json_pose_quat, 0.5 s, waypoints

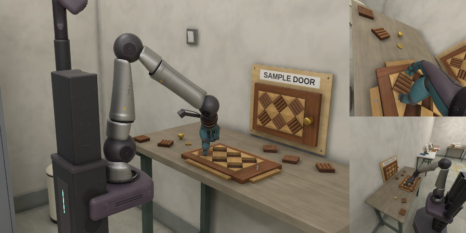R 422 -55 842, 1 0 -100, 72 70 1, 61, tips 15 8 125, 24 84 125, 7 84 125, -10 41 63, -22 39 57. Base. Camera -620 -1150 1377, 61 75 -26, 78 -63 0
{"arm": {"position": [0.422, -0.055, 0.842], "rotation": [0.005, 0.390, 0.921, 0.002], "gripper": 0.061, "thumb": [0.015, 0.008, 0.125], "index": [0.024, 0.084, 0.125], "middle": [0.007, 0.084, 0.125], "ring": [-0.010, 0.041, 0.063], "little": [-0.022, 0.039, 0.057]}, "base": [0.000, 0.000, 0.000]}

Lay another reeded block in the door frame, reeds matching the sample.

{"arm": {"position": [0.418, -0.028, 0.873], "rotation": [0.006, 0.415, 0.910, 0.002], "gripper": 0.068, "thumb": [0.015, 0.005, 0.125], "index": [0.024, 0.088, 0.125], "middle": [0.007, 0.088, 0.125], "ring": [-0.010, 0.041, 0.066], "little": [-0.021, 0.039, 0.059]}}
